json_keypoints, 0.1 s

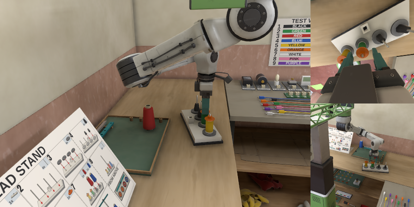R 436 -304 112, 0 0 -100, 3 -100 0, 60. Base. Camera 426 712 548, 20 -90 -38, -98 -20 -4
{"arm": {"points": [436.3, -304.1, 231.5, 434.8, -264.2, 111.6, 436.9, -343.7, 111.5]}, "base": [0.0, 0.0, 0.000]}

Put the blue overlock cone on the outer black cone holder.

{"arm": {"points": [443.2, -300.2, 249.2, 443.3, -260.5, 129.2, 445.3, -340.0, 129.3]}}
